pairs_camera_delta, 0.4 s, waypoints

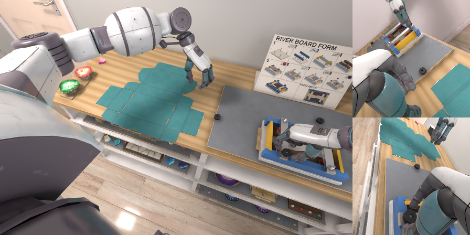R 396 120 613, 0 58 81, -67 -60 43, 22, tips 21 29 154, 22 88 155, 8 54 92. L 91 -157 769, 0 59 81, -84 -44 32, 34, tips 21 -31 154, 30 -85 155, 5 -85 155. Base. Camera 676, 0 -59 -81

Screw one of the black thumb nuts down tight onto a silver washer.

R: position x=+0 y=+0 z=+3 rotation rx=-0.1 ry=-0.1 rz=+0.0 grip=-1 thumb thumb_x=+0 thumb_y=+0 thumb_z=+0 index index_x=+0 index_y=+0 index_z=+0 middle middle_x=+0 middle_y=+0 middle_z=+0 | L: position x=+0 y=+0 z=+1 grip=+1 thumb thumb_x=-1 thumb_y=+1 thumb_z=+0 index index_x=+0 index_y=-1 index_z=+0 middle middle_x=+0 middle_y=+0 middle_z=+0 | base forward=+0 left=+0 turn_left=+0.0
